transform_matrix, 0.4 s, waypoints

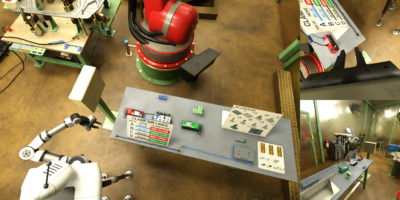R 553 -85 292, -6 -49 -87, -71 64 -31, 30. Base. Camera 179 -516 1615, 40 -2 -92, -9 -100 -2
matrix: -0.705 -0.707 -0.061 0.553 -0.595 0.636 -0.492 -0.085 0.387 -0.310 -0.869 0.292; gripper: 0.030
base: 0.000 0.000 0.000

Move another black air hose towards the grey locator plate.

matrix: -0.705 -0.707 -0.061 0.553 -0.595 0.636 -0.492 -0.085 0.387 -0.310 -0.868 0.292
base: -0.012 -0.080 -0.054
